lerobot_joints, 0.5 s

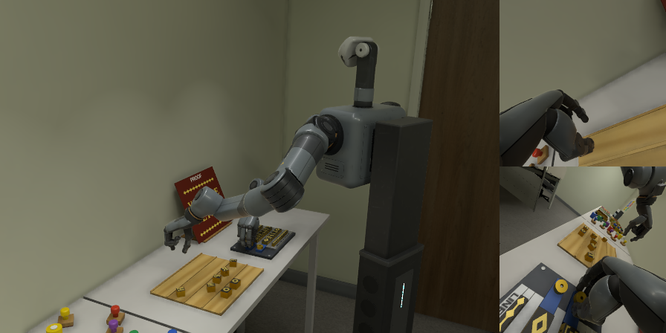R joints 84 3 -133 66 13 24 64, 403 179 840, -1 1 -100, -37 93 2, 20, tips 18 26 124, 25 62 125, 6 63 125, -13 40 67. L joints -44 63 5 118 14 -45 73, 366 531 933, 3 1 -100, -79 -61 -3, 16, tips 16 -24 123, 25 -68 125, 6 -44 75, -13 -40 66. Torso joints 789. Base. Camera -853 1256 1613, 73 -62 -27, -64 -77 2
{"right_j1.pos": 84.0, "right_j2.pos": 3.3, "right_j3.pos": -132.5, "right_j4.pos": 65.5, "right_j5.pos": 13.0, "right_j6.pos": 23.9, "right_j7.pos": 64.4, "right_grip.pos": 21, "right_thumb_x.pos": 17.5, "right_thumb_y.pos": 26.4, "right_thumb_z.pos": 123.9, "right_index_x.pos": 24.9, "right_index_y.pos": 62.5, "right_index_z.pos": 124.7, "right_middle_x.pos": 5.6, "right_middle_y.pos": 62.8, "right_middle_z.pos": 124.6, "right_ring_x.pos": -13.1, "right_ring_y.pos": 40.1, "right_ring_z.pos": 66.5, "left_j1.pos": -44.1, "left_j2.pos": 63.0, "left_j3.pos": 4.6, "left_j4.pos": 118.1, "left_j5.pos": 14.1, "left_j6.pos": -45.3, "left_j7.pos": 73.1, "left_grip.pos": 17, "left_thumb_x.pos": 16.4, "left_thumb_y.pos": -23.7, "left_thumb_z.pos": 123.3, "left_index_x.pos": 25.5, "left_index_y.pos": -68.5, "left_index_z.pos": 124.9, "left_middle_x.pos": 5.6, "left_middle_y.pos": -43.7, "left_middle_z.pos": 74.7, "left_ring_x.pos": -13.1, "left_ring_y.pos": -40.2, "left_ring_z.pos": 66.5, "t1.pos": 788.8, "forward.pos": 0.0, "left.pos": 0.0, "turn_left.pos": 0.0}

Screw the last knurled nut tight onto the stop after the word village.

{"right_j1.pos": 68.7, "right_j2.pos": 13.6, "right_j3.pos": -114.2, "right_j4.pos": 87.9, "right_j5.pos": 12.8, "right_j6.pos": -35.8, "right_j7.pos": 87.0, "right_grip.pos": 1, "right_thumb_x.pos": 18.1, "right_thumb_y.pos": 40.4, "right_thumb_z.pos": 120.3, "right_index_x.pos": 24.9, "right_index_y.pos": 57.6, "right_index_z.pos": 123.1, "right_middle_x.pos": 5.6, "right_middle_y.pos": 58.2, "right_middle_z.pos": 122.2, "right_ring_x.pos": -13.2, "right_ring_y.pos": 40.2, "right_ring_z.pos": 61.0, "left_j1.pos": -44.2, "left_j2.pos": 63.1, "left_j3.pos": 4.7, "left_j4.pos": 118.0, "left_j5.pos": 14.3, "left_j6.pos": -45.1, "left_j7.pos": 73.0, "left_grip.pos": 17, "left_thumb_x.pos": 16.4, "left_thumb_y.pos": -23.8, "left_thumb_z.pos": 123.3, "left_index_x.pos": 25.3, "left_index_y.pos": -68.6, "left_index_z.pos": 124.9, "left_middle_x.pos": 5.6, "left_middle_y.pos": -43.6, "left_middle_z.pos": 74.3, "left_ring_x.pos": -13.2, "left_ring_y.pos": -40.5, "left_ring_z.pos": 66.3, "t1.pos": 788.2, "forward.pos": 0.1, "left.pos": 0.0, "turn_left.pos": 0.0}
